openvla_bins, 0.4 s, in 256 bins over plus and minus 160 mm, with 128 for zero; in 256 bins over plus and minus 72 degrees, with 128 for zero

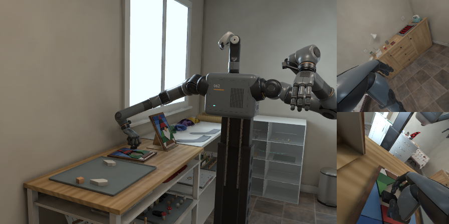R -241 243 1983, -2 99 16, 83 10 -54, 6, tips 17 30 107, 25 61 109, 6 45 65, -13 42 58. L 492 -25 1086, -3 99 15, 47 -12 87, 96, tips 17 13 122, 29 -106 123, 6 -107 125, -18 -107 121. Base. Camera 603, 3 -99 -15

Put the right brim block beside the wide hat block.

127 129 126 128 124 129 0 128 128 128 128 128 128 128 128 128 128 128 128 128 128 128 128 128 128 255 128 128 128 128 128 128 128 128 128 128 128 128 128 128 128
